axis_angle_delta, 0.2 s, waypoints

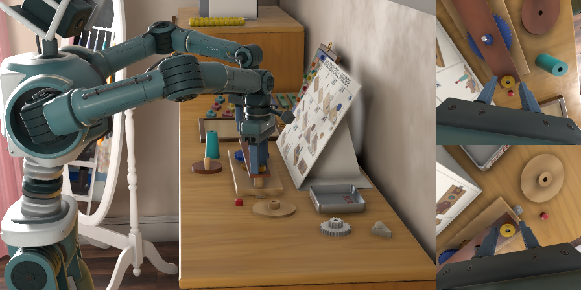R 526 -63 1101, 1 -2 -100, -46 -89 1, 46. L 529 228 1116, -1 1 -100, -79 61 1, 46. Base. Camera 333 -1755 1660, 5 96 -28, 100 -6 -1

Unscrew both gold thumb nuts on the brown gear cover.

right position: 0.0 0.0 0.0
left position: 0.0 0.0 -1.2; rotation: -0.66 -0.74 -0.11 0.6
base: 0.0 0.0 0.0
